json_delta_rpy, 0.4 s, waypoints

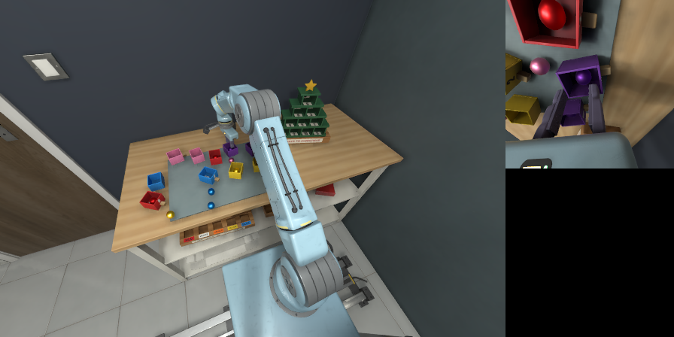R 689 60 77, 0 0 -100, 97 25 0, 35. Base. Camera 14 159 625, 63 -21 -75, -32 -95 0

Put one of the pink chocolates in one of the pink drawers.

{"arm": {"position": {"x": -57.2, "y": 14.6, "z": 11.8}, "rotation": {"roll": 0.0, "pitch": 0.0, "yaw": 11.9}}}
